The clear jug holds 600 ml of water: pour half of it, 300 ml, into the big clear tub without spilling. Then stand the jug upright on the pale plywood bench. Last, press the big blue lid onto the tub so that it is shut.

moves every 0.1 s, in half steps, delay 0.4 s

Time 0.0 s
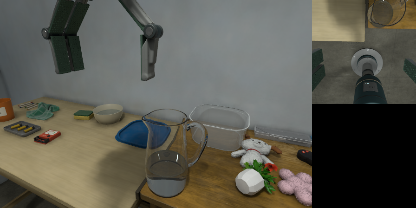C520 R478516331500600500591500458164e431395185

hold
R502500501500496500500
R503500503500492500497
R508498506500484500500
R511498509500476500500
R515498511500470500500
R517498512500466500497
R517496512500464500500
R517496512501466498500
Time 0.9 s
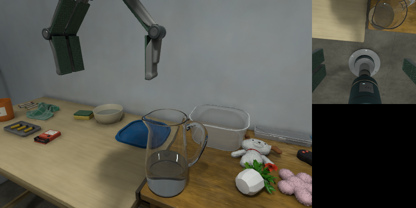C520 R480516332500600500595500467161e431395186

R519496512501466498500
R519498512500464500496
R516498513500464500500
R517496512501466498500
R517496512501466498500
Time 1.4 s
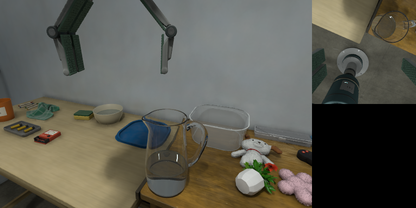C520 R484515336500600500600500500158e432394190

R519498512500466500497
R517498512500466500500
R517498512501466498500
R516498513501464498500
R518498514500464500497
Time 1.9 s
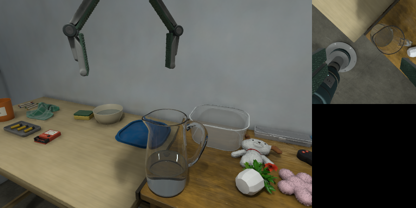C520 R489514339500600500594500535151e434394194

R519496512500466500500
R517496512501466498500
R517498512501466498500
R517498512501466498497
R517498512500466500500
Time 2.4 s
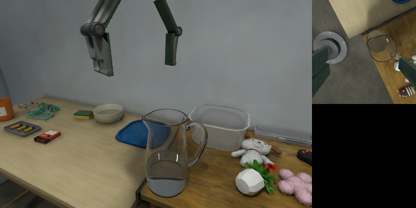C520 R494513343499600500576501565148e436394199

R516496513500464500500
R518498514501464498500
R517498512501466498496
R517498512500466500500
R517496512500466500500
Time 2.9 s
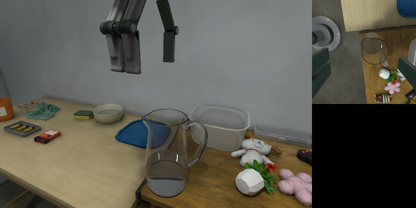C520 R499512346499600500549500587145e437394204

R517496512501466498500
R517496512501466498500
R517498512500466500500
R517498512500468500500
R513498510500476500500
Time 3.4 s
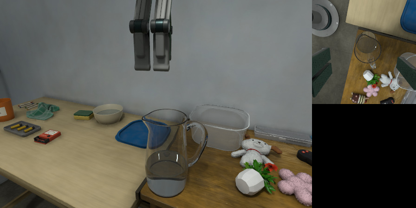C520 R504512349500600500516500599141e440394208

R508498506501484498500
R503500503501492498500
R500500500
R500500500500500500500
hold
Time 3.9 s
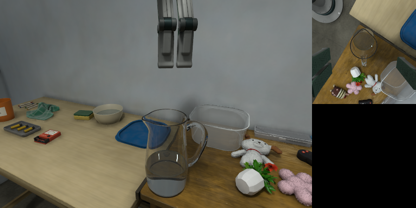C520 R508511352500600499487500599141e442394212

hold
R500504500
R500516500e500516500
R500530500e499534497
R500544500e500542500
R500552500e501540503
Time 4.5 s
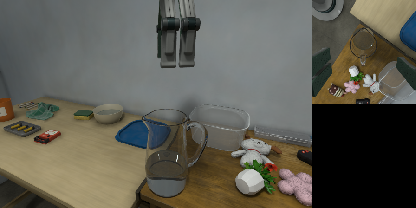C520 R508511353500600500485500599141e442394212

R500546500e500538500
R500538500e499538497
R500538500e499538497
R500538500e499538497
R500536500e499538497
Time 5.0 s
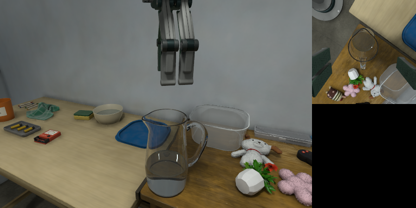C520 R508521353500600500485500599141e442403213

R500536500e499538497
R500536500e499538497
R500526500e498538495
Re498524495
R500502500
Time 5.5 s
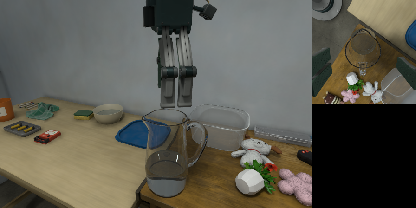C520 R508532353500600500485500599141e442413213

hold
R500502500
hold
hold
R500508500
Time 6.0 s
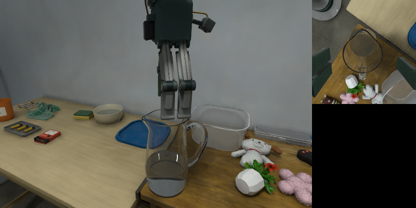C520 R508537353500600500485500599141e442421212

R499518497500498500500
R497532497
R497542497
R498550499500498500500
R498550499
R500546500
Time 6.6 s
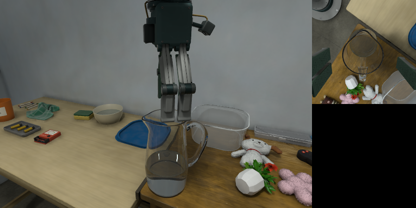C520 R508539352500600500484500599141e442421212

R500538500
R500528500
R500516500
R500508500
hold
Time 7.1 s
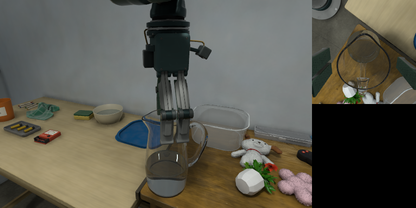C520 R508552352500600500483500599141e443421216

hold
R500500500500500500460
R500500500500500500460
R500500500500500500460
hold
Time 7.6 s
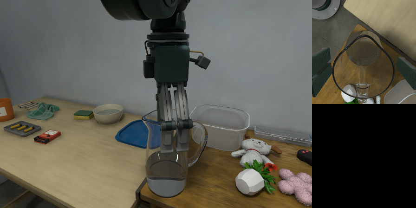C520 R508556352500600500483500599141e444421218

R500500500500500500460
R500500500500500500465
hold
hold
hold
hold
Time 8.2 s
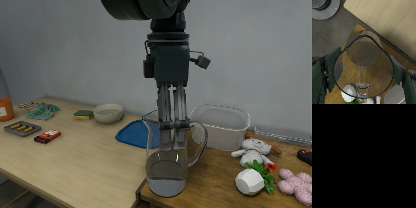C520 R508556352500600500483500599101e444421218

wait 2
R500494500
R500490500500502500500
R502484501500510500500
R506478502500518500500
R507482505500526500500
R508480506501534498500
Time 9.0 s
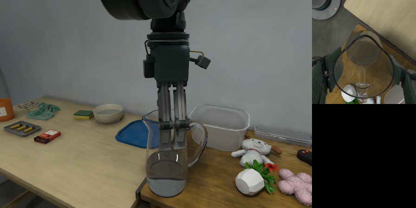C520 R508556352500600500483500599099e444421218

R508482506501536498500
R508488506500534500500
R510494507500534500500
R508492506500534500500
R508490506501534498500
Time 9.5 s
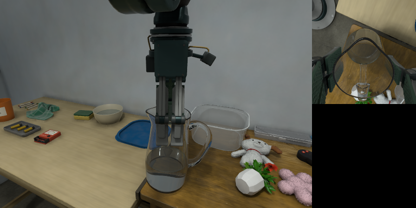C520 R509553353500600500508500600099e445421218

R508490506501536498500
R509490504500536500500
R507492505499534502500
R508492506500534500500
R508492506501534498500
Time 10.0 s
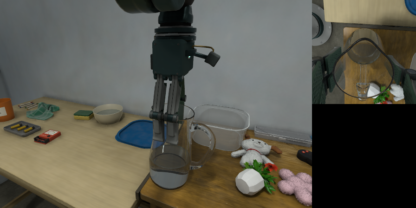C520 R512554355500600500542500591099e446422220

R508490506501534498500
R508490506500536500500
R508492506500536500500
R508492506500534500500
R508492506500534500500
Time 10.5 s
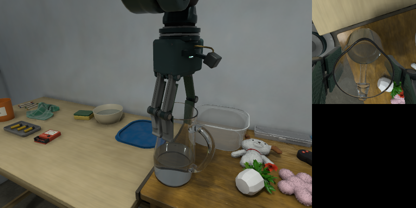C520 R514554357500600500571499571099e447422222

R508490506500536500500
R508490506500536500500
R509490504500534500500
R508492506500534500500
R508492506500536500500
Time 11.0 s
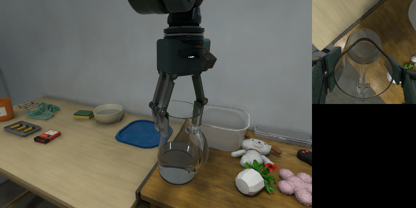C520 R517554359500600500591500541099e448423224

R508492506500536500500
R508490506500534500500
R508490506500534500500
R508492506500536500500
R508492506500536500500
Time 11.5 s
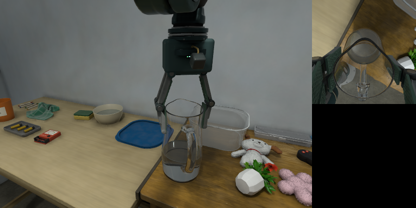C520 R519554360500600500600500506099e450423227

R508490506500534500500
R509490504500534500500
R508490506500534500500
R507492505501532498500
R507496505501528498500
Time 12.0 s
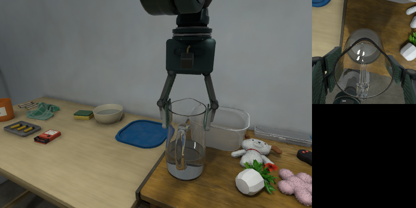C520 R522554362500600500596500471099e451424229

R504500502500518500500
R502504501499508502500
R500502500500504500500
R500500500
hold
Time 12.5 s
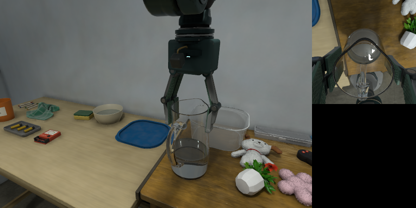C520 R524554364501600500582499443099e452424230

hold
R500492500
hold
hold
hold
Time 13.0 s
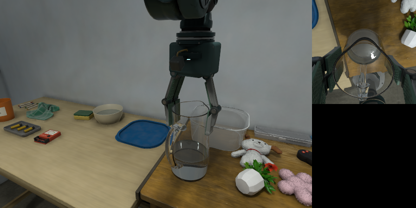C520 R524556364500600500580500441099e453424232

hold
hold
hold
hold
R500500500500500500540
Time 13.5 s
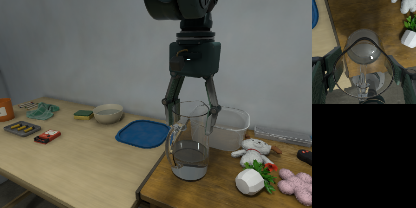C520 R524556364500600500581500441099e453424232

R500500500500500500540
R500500500500500500540
R499498497500500500540
R500500500500500500540
hold
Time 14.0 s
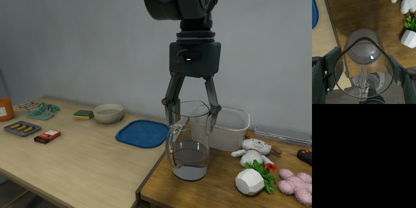C520 R524556364500600500581500441099e453424232

hold
hold
hold
hold
hold
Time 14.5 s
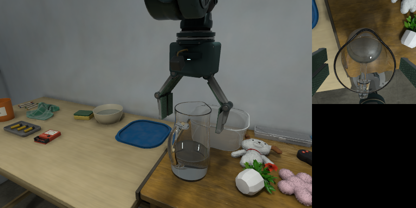C520 R524556364500600500581500441151e453424232

R499506497503500497503
R495512496509500495506
R494512493516500489500
R496510494522500484508
R495512491528500481500
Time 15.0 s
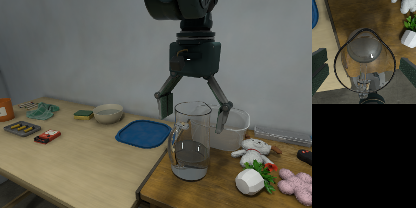C520 R524556364501600500581500441151e453424232

R496514494528500480503
R495514491529500478500
R495512491529500478500
R495512491531500479500
R494514493531500479500
